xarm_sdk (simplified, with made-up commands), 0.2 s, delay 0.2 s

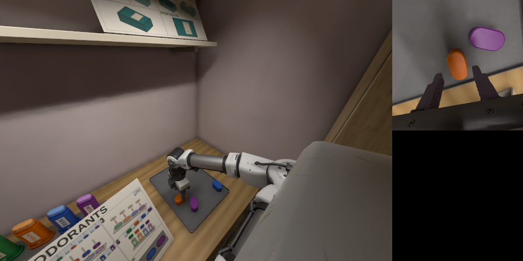R 579 -267 76, 2 0 -100, -99 11 -2, 50. Base. Head -42 31. Camera 237 -61 654, 64 -58 -51, -67 -74 0
arm.set_servo_cartesian([579.0, -266.8, 75.7, -179.1, 0.2, -96.4])
arm.set_gripper_position(384)
base.move(0.0, 0.0, 0.0)
head.move(-42.4, 30.6)

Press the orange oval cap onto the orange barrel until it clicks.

arm.set_servo_cartesian([579.3, -268.3, 58.9, -179.4, -0.3, -95.9])
base.move(0.1, 0.0, 0.0)
